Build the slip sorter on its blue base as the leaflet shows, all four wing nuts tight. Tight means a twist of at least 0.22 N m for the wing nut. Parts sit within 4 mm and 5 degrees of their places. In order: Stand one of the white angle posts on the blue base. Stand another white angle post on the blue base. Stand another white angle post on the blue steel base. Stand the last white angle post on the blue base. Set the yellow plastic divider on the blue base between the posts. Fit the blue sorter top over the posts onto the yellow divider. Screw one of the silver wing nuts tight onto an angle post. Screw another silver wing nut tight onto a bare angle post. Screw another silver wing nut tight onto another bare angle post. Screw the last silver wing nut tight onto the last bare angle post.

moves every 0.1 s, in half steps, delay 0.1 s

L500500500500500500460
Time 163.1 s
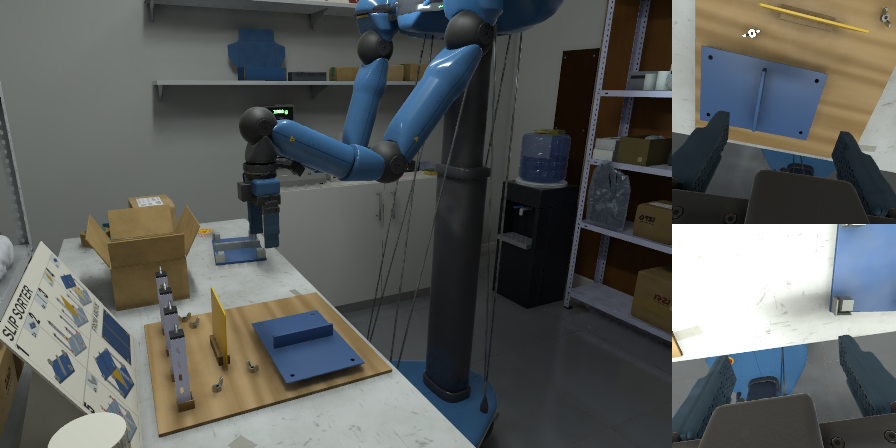C516 R444589605500600500456500590094e513556637 L463574486500600500456500590094e530538523

R505500515499506502500 L500504500500488500460
R512502538499514504500 L498508499500468500460
R522506569499524504500 L498514499500446500500
R531508593499532502500 L498520499500426500473
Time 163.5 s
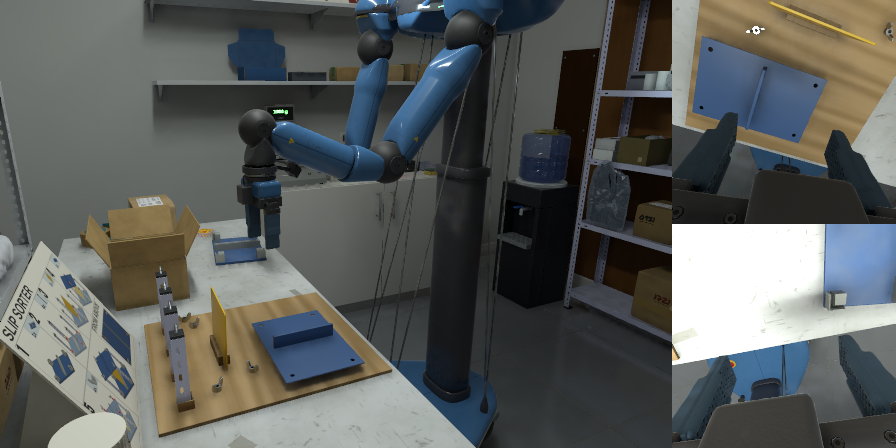C516 R446589610498600499463500593094e516556639 L463575486500600500441500581073e530538523

R536510608500538500500 L498524499500416500500
R538510611501540498500 L496526499500412500500
R538510611501538498500 L496526499500412500500
R538510611501538496500 L497526497499412502500
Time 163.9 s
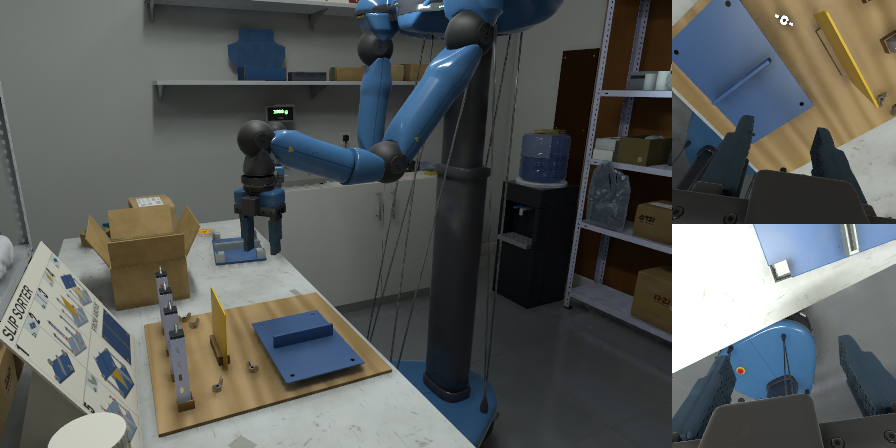C516 R453591634498600499491501600094e528558645 L462581486500600500404500529053e531539523

R538510611501540496500 L497526497499412502500
R536510610503540499500 L496524499500412500500
R535510612503540499500 L496524499500412500500
R536510610501538498500 L496524499500414500500
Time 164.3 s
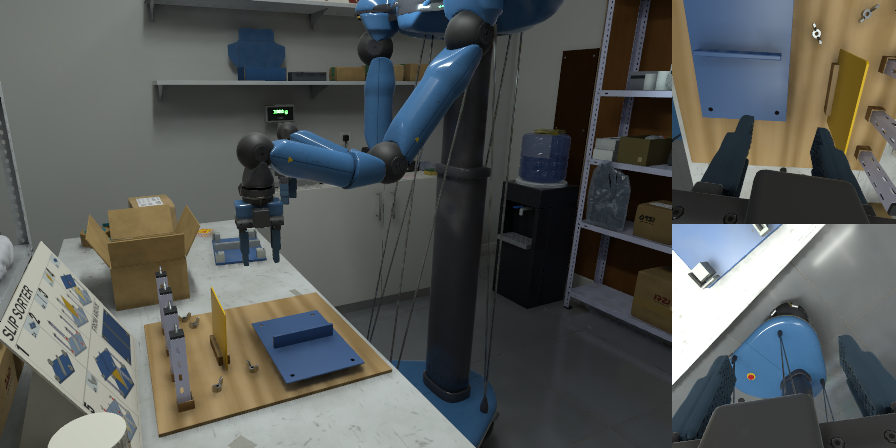C516 R461594658499600499521501598094e537558646 L461587485500600500407500463053e531539523

R531510593503532499500 L496522499500426500500
R524508572503526499500 L496514499500444500500
R515504543503516499500 L499508497500468500500
R505500517 L501502498500488500500
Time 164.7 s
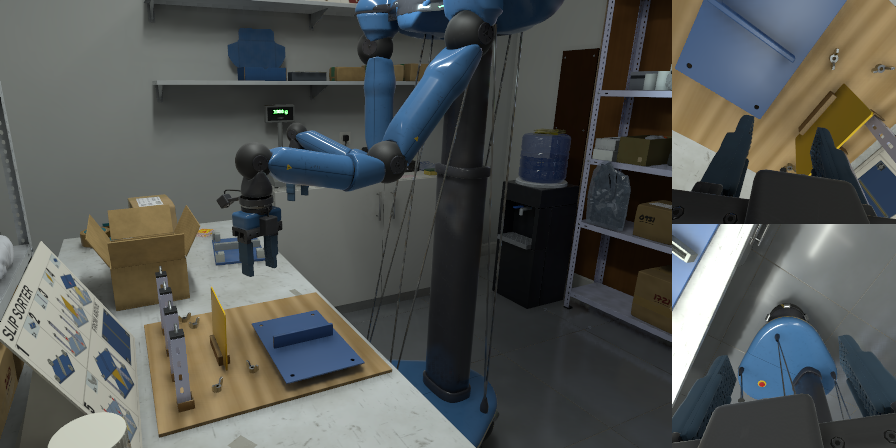C516 R467595676500600499542501591094e538558644 L461591485500600500436500423053e531538523

hold
hold
hold
B502503496
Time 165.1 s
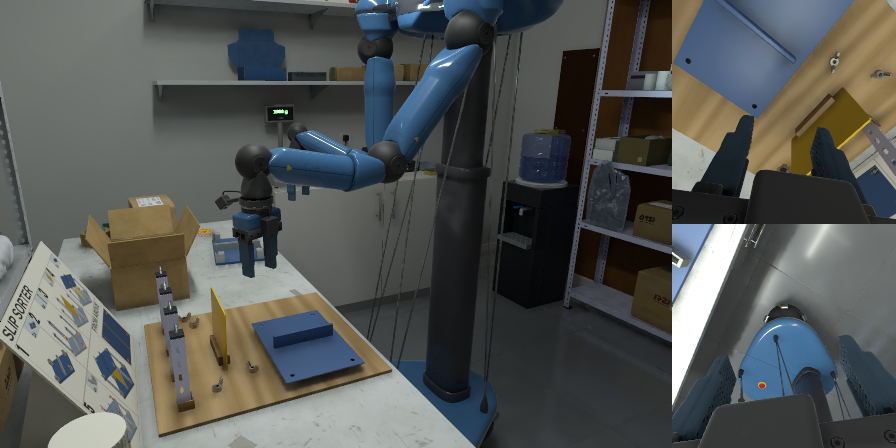C516 R468595677500600500543500590094e537558644 L461591485500600500438501421053e531538522

B506509484
B513518469
L499504496500500500500 B519526456
L498506493 B525532445
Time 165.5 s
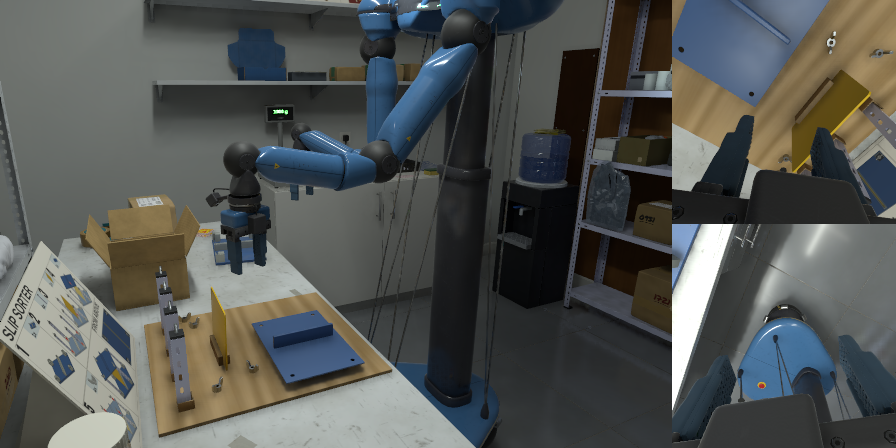C516 R472596679500600500549500587094e538558641 L452590487500600500433500426053e526538520

B528537437
R498500498 L496502497 B531540431
B531540429
B530538432
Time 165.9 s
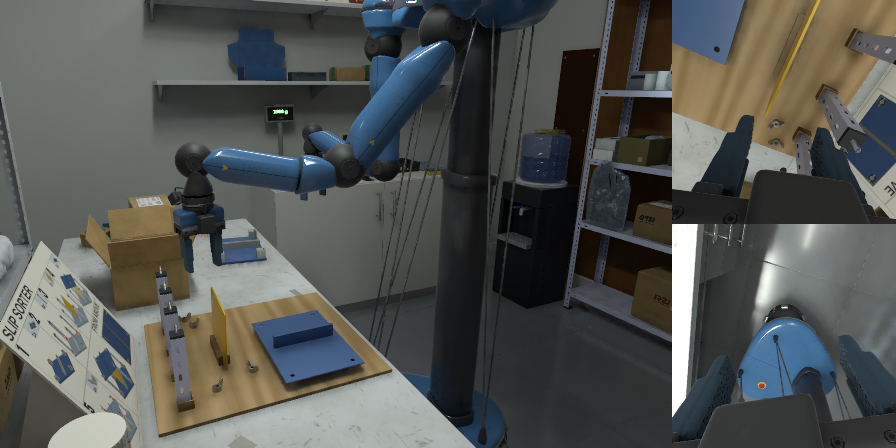C516 R483595676500600500565500576094e541558628 L425591492500600500420500440053e506539511

B527535438
B524531446
B518524457
B512516472
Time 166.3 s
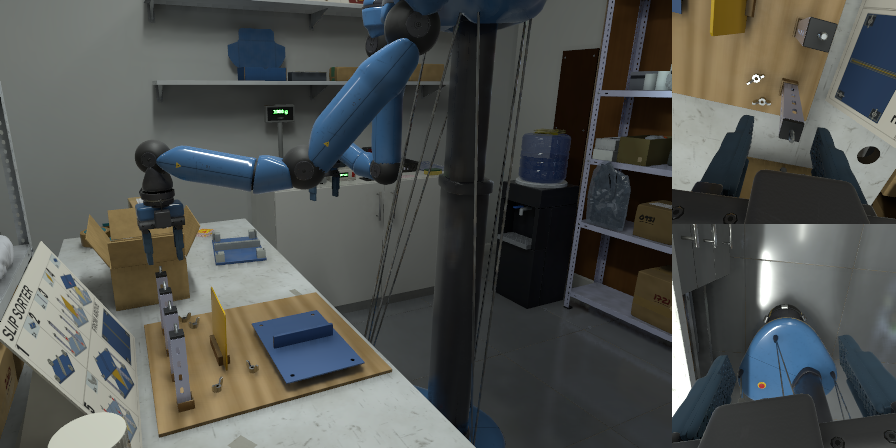C516 R492595673500600500578500563094e541558615 L402591503500600500410500456053e484539507

B505507487
hold
hold
hold
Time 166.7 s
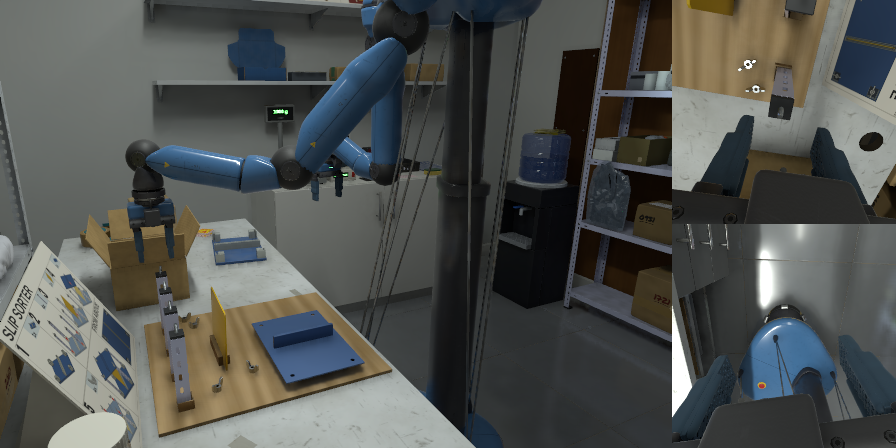C516 R494595673500600500580500560094e541558612 L398591506500600500409500459053e478538507

hold
hold
hold
hold
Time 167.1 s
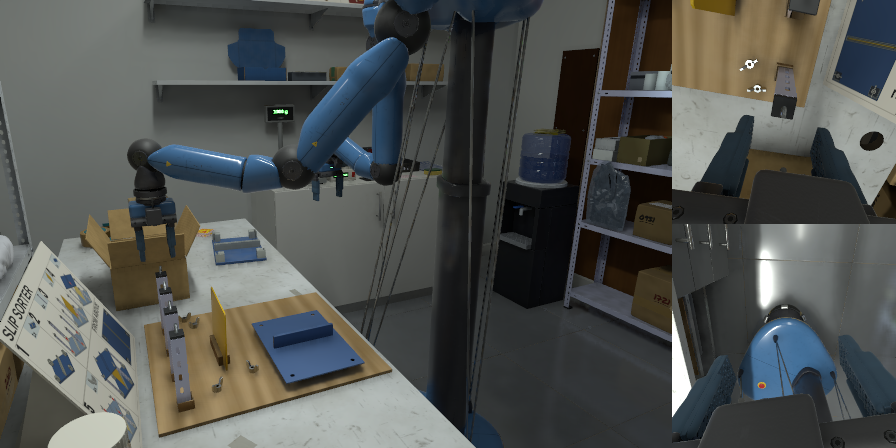C516 R494595673500600500580500560094e541558612 L398591506500600500409500459053e478539507

hold
hold
L509522495500498500500
L512550488
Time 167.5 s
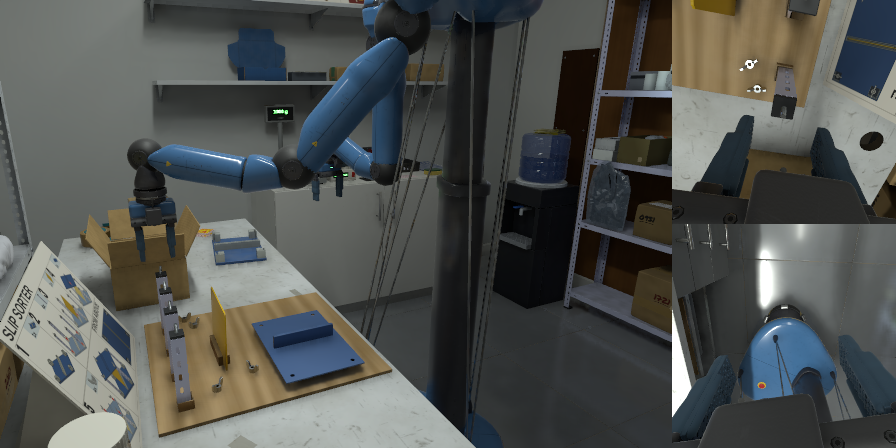C516 R494595673500600500580500560094e541558612 L399591506500600500409500459053e478539507

L511568490500498500500
L501568496
L500560500
L500542500
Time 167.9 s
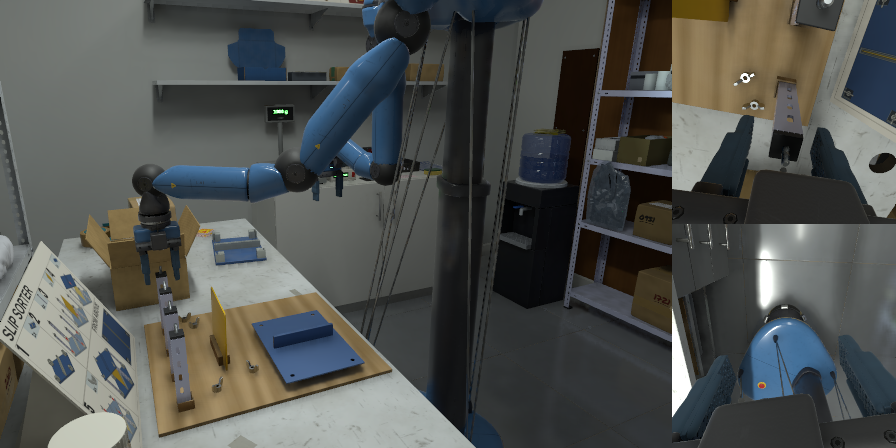C516 R494595673500600500580500560094e541558612 L400606504501600500409501458053e480540506

L502520500
L500506500
L500500500
L500498500500500500460
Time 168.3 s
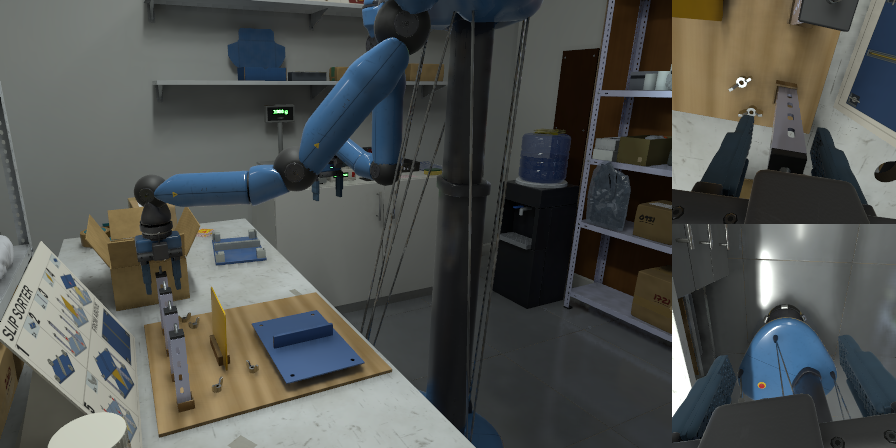C516 R494595673500600500580500560094e541558612 L400610504500600500409500458053e479539506

L500500500500500500460
L500500500500500500460
hold
L500498500500500500460
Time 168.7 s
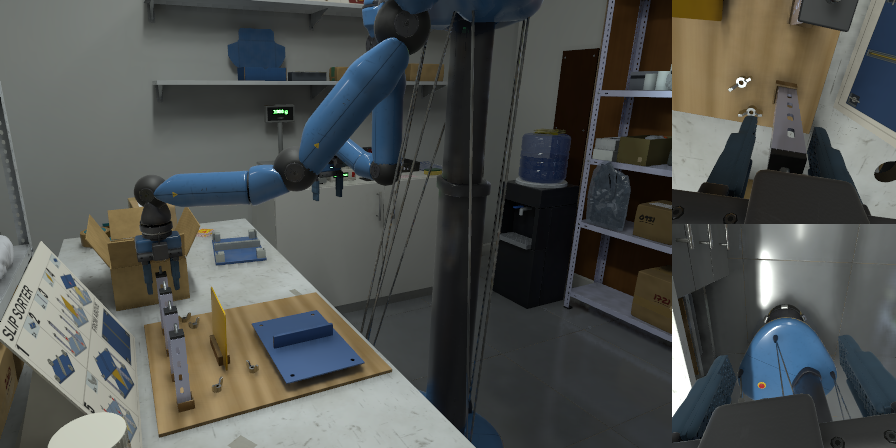C516 R494595673500600500580500560094e541558612 L400610504500600500409500458040e479539506

L500498500500500500467
hold
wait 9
L502472500
L502448500
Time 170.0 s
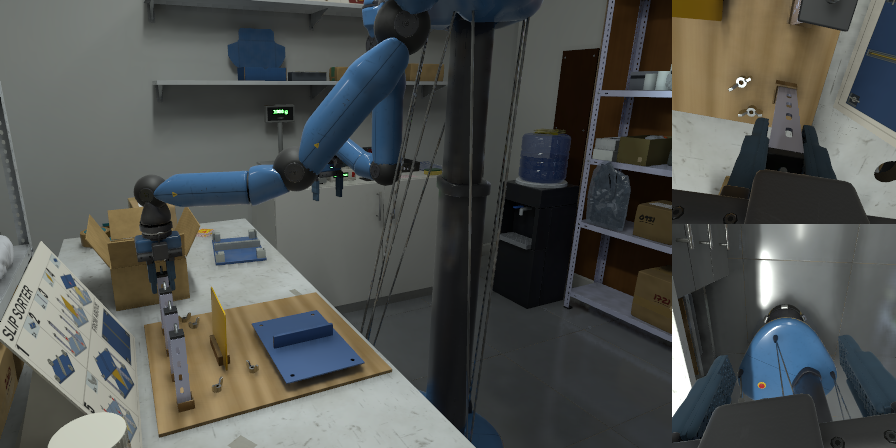C516 R494595673500600500580500560094e541558612 L400610504500600500409500458028e479539506

L502436500500502500500
L505436503500508500500
L510448513500526500500
L519464521500546498500
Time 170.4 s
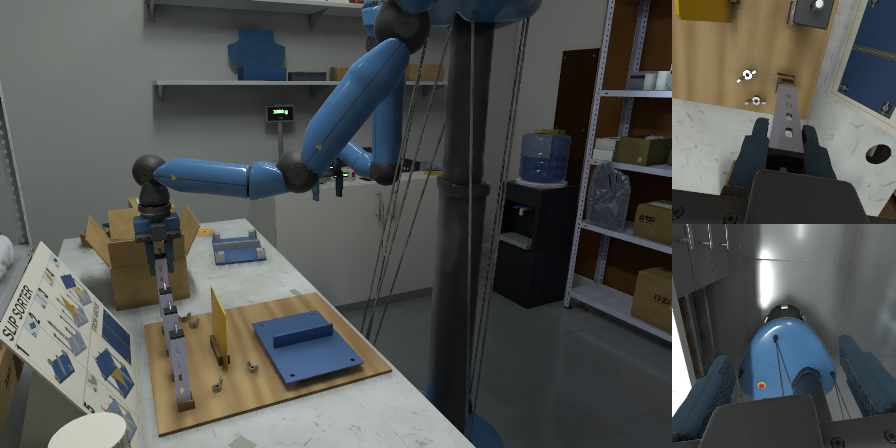C516 R494595673500600500580500560094e541558612 L401598504500600500408500460028e481541506

L526482528500564498500
L531496534500578500500
L534504535500584500500
L534504537500586500500
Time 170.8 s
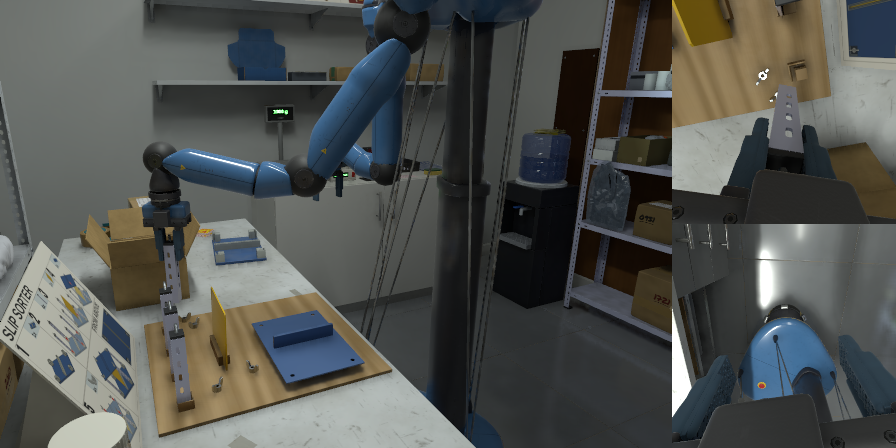C516 R494595673500600500580500560094e541558612 L406593510500600500400500506028e486544509

L534502537500584500500
L536502537500584500500
L536502537500586498500
L534502537500586498500
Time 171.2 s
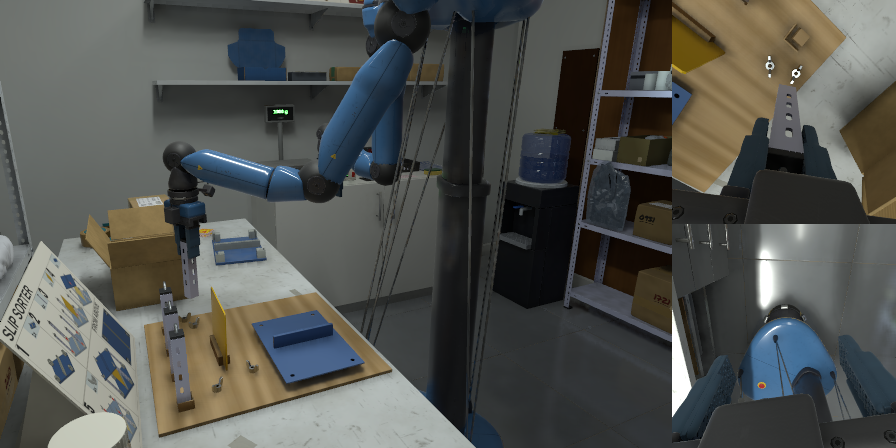C516 R494595673500600500580500560094e541558612 L414594519499600500424500565028e493548512

L534502537500584500500
L534504535502584500500
L534502537500586500500
L536502537500586500500
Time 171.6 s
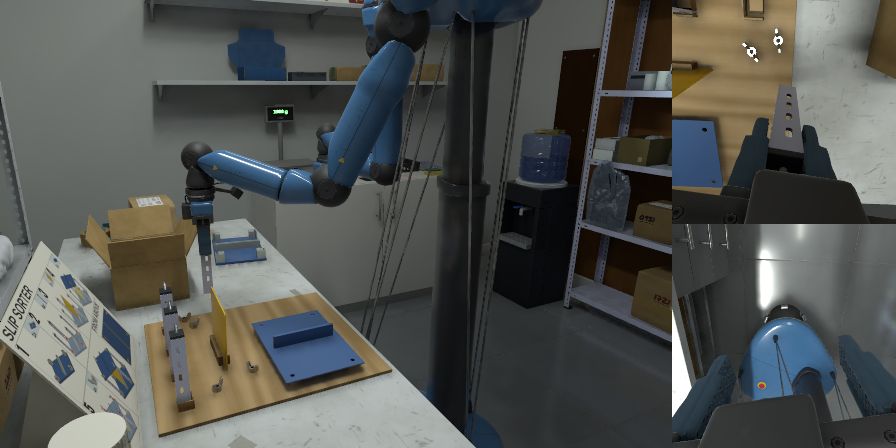C516 R494595673500600500580500560094e541558612 L421595527500600500480500598028e499551514

L534502537500584500500
L534504537500584498500
L534502535500584500500
L533502533500580500500
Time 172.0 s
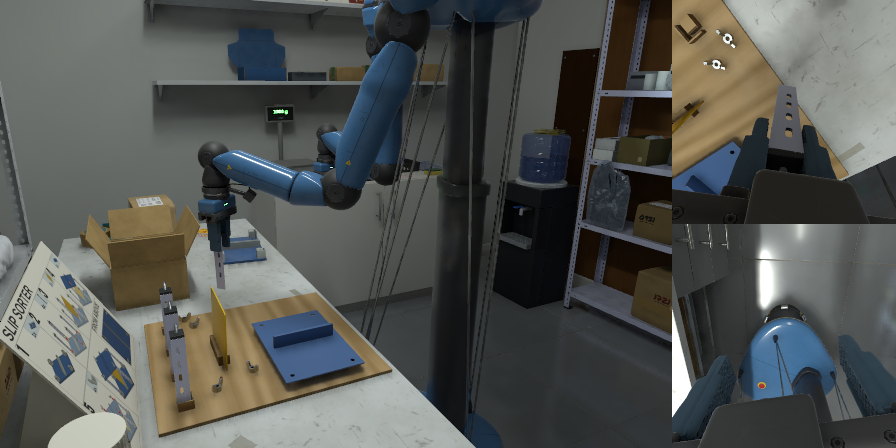C516 R494595673500600500580500560094e541558612 L429596535500600500544500590028e504553516

L526500526500564500500
L519500519500546500500
L510500511500524500500
hold
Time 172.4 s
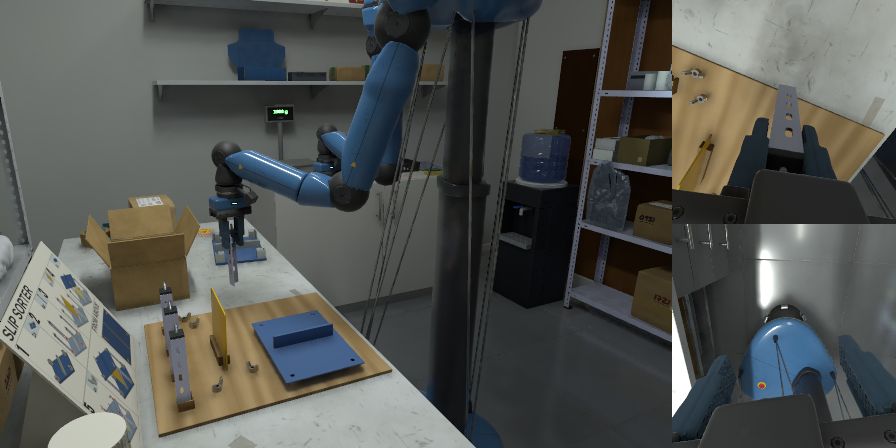C516 R494595673500600500580500560094e541558612 L435596542500600500581500558028e509554517

hold
hold
hold
B502498498
